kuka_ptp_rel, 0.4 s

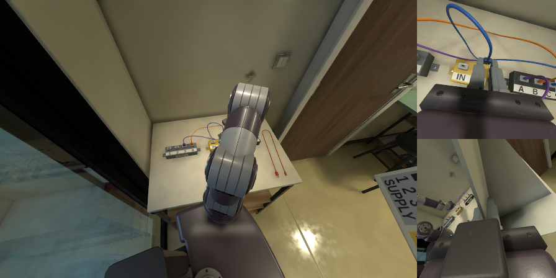R joints 41 15 35 81 -109 -93 77, 468 -266 333, 43 88 -22, 72 -48 -49, 7. L joints 51 -1 58 114 -143 41 -7, 226 535 115, 9 75 -65, 99 -12 1, 14. Torso joints 722. Base. Head 70 52. Camera -32 70 751, 21 58 -79, 94 -34 0

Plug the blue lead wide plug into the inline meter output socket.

R: PTP_REL {A1 -0.01, A2 1.61, A3 -3.55, A4 2.54, A5 -0.03, A6 0.20, A7 -0.56}
R: GRIP(0.0)
L: PTP_REL {A1 0.09, A2 2.66, A3 6.84, A4 -5.84, A5 -0.20, A6 4.58, A7 -4.89}
L: GRIP(0.5)
SET_torso({t1 -1.3})
